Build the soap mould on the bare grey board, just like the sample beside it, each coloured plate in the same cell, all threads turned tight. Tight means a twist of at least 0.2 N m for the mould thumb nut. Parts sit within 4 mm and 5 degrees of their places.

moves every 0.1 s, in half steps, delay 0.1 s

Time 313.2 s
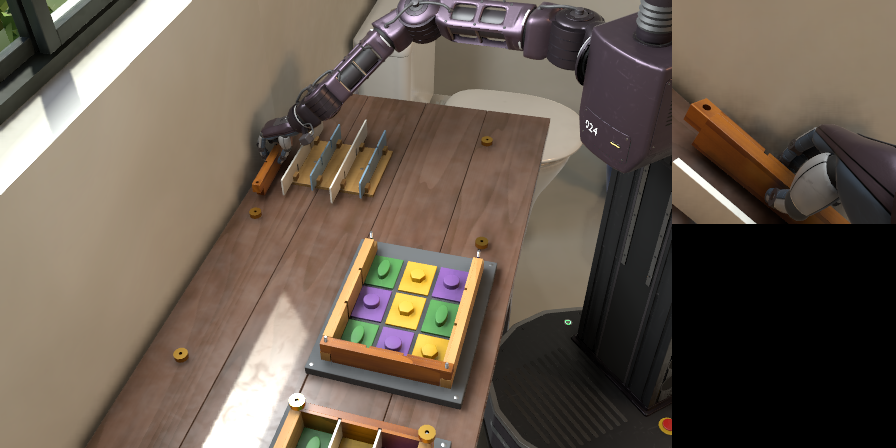C542 R448755594484599505406483529013t513526604i520551605m506552605r492533549l482534544e531686612

R533422424500468500500
R538434413500462500500e512468517
R540442405500460500500e510468511
R540448405500460500500e505470503
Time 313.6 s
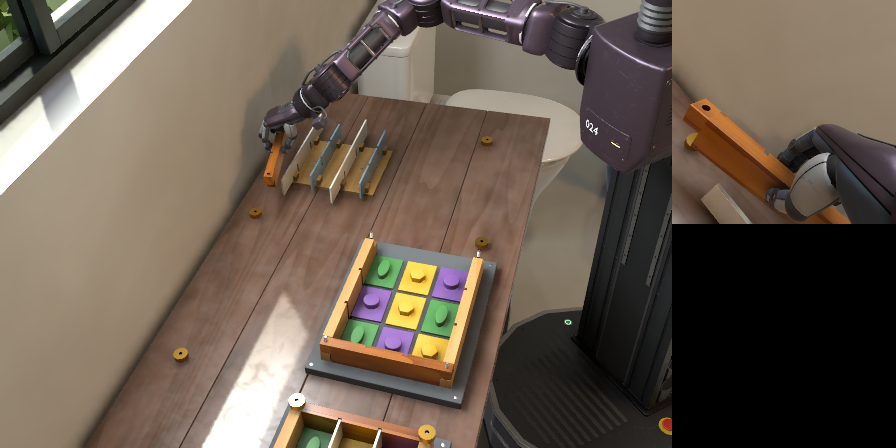C542 R454738578483598502402483507013t512526604i520551605m506552605r492534548l482534543e535678617

R534474422500468500500e499480496
R524502444500476500500
R513514470
hold
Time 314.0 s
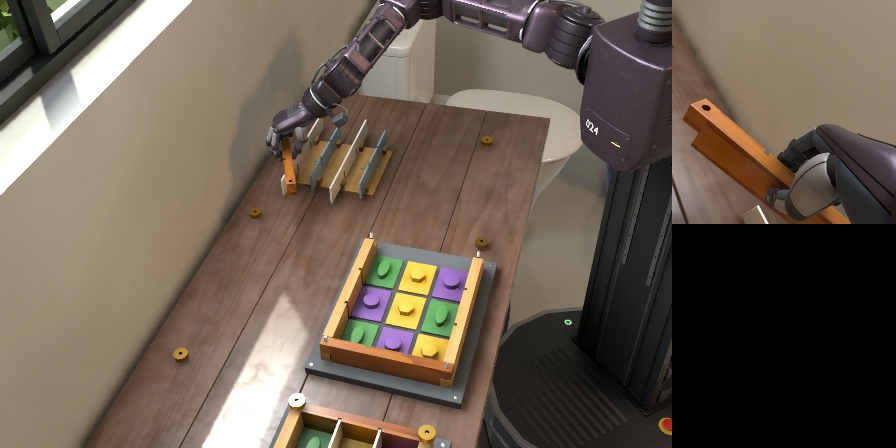C542 R459734565482598499402482488013t512526604i520551605m506552605r492534548l482534543e534676615

R503502497498500500500
R502500499
hold
B500503495
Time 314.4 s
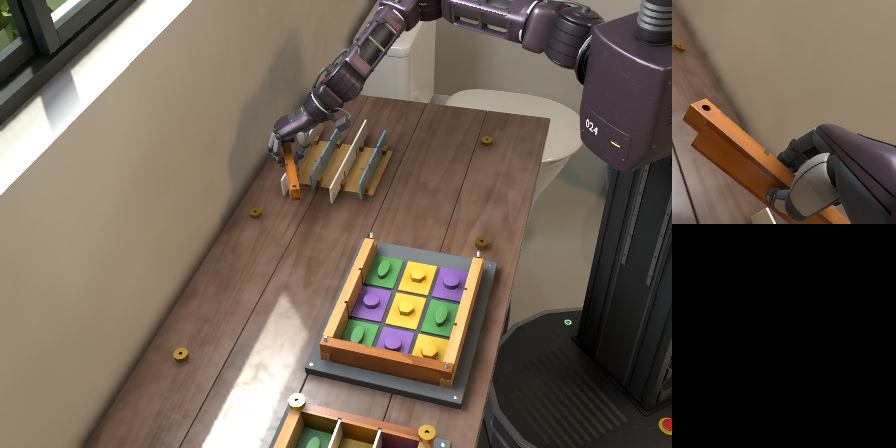C542 R459735563483599498402483486013t512526604i520551605m506552605r492534548l482534543e534676615

B500512482
B500525464
B501537447
B502543439
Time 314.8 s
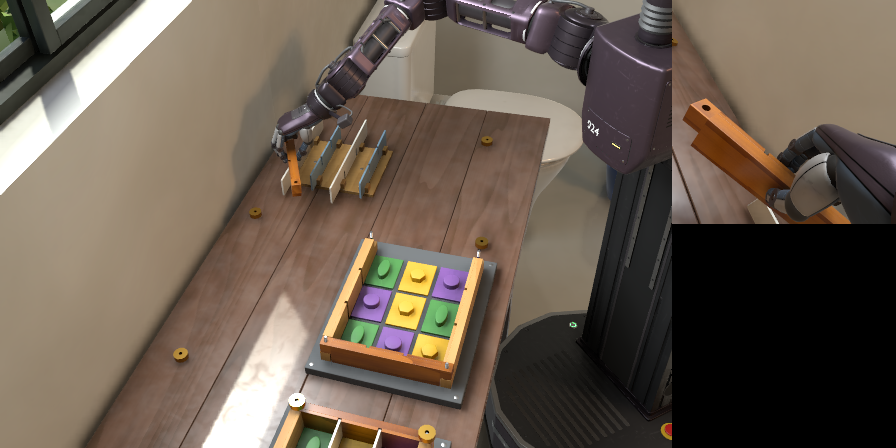C542 R463735570483599499402483493013t512526604i520551605m506552605r492534548l482534543e544676616

B502543438
B501536446
B501527459
B500514479
